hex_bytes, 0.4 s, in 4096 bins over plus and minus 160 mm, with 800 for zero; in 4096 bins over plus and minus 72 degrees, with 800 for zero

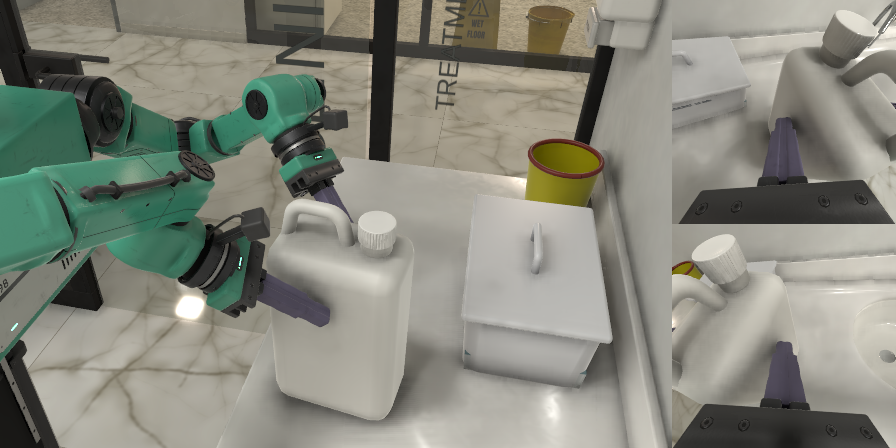R -21 542 551, 74 66 13, -6 27 -96, 0. L 25 542 680, 49 66 -58, -57 -27 -78, 0. Camera 760, 0 60 80, 100 0 0

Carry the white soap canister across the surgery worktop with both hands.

79A826857800800800FF17967E5850800800800FFB
